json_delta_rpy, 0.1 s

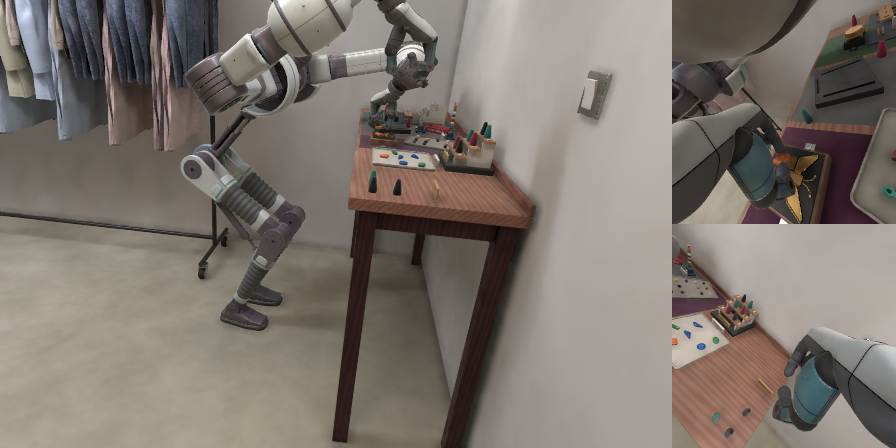R 612 -582 1171, 1 1 -100, 91 42 1, 8, tips 24 37 133, 26 78 135, 9 54 92. L 499 14 932, -2 3 -100, 78 -62 -4, 9, tips 24 -37 133, 27 -76 136, 8 -56 82. Camera 674 -1745 1270, -16 91 -39, 97 21 9

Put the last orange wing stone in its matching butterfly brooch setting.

{"right": {"position": {"x": 0.0, "y": 0.1, "z": 0.0}}, "left": {"position": {"x": -0.5, "y": 1.3, "z": -2.2}, "rotation": {"roll": 0.0, "pitch": -0.5, "yaw": -1.4}, "grip": 0.00}}
